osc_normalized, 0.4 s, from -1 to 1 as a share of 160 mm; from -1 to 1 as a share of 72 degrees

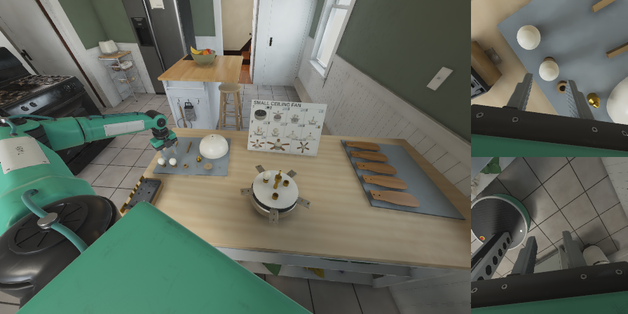R 241 -562 301, 0 0 -100, -2 -100 0, 38. L 464 634 103, 0 -1 -100, 98 -21 0, 49. Base. Head 30 45. Camera 123 41 678, 61 35 -71, 50 -87 0

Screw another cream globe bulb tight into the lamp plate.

[0.000, 0.000, 0.000, 0.000, 0.000, 0.000, 0.31, -0.006, 0.002, -0.143, 0.006, 0.004, 0.021, 0.12, 0.000, 0.000, 0.000, 0.000, 0.000]
